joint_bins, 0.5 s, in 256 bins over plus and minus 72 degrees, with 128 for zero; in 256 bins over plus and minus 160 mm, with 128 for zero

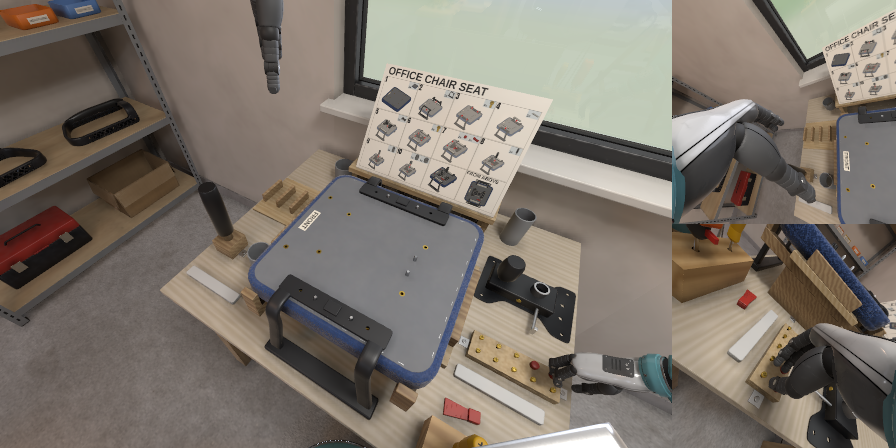R joints -35 57 9 75 117 -51 -103, 207 -511 74, 0 0 -100, 64 77 0, 17, tips 15 31 125, 24 63 125, 6 63 125. L joints 125 9 -99 73 87 -78 64, 561 14 590, 0 0 -100, -100 0 0, 96, tips 15 12 123, 21 -106 124, 4 -106 125. Torso joints 391. Base. Camera 120 -11 746, 66 -9 -75, -14 -99 0

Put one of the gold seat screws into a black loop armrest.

131 126 126 126 127 128 127 46 128 128 128 128 128 128 128 128 128 128 128 128 128 128 128 128 255 128 128 128 128 128 128 128 128 128 128 128 128 128
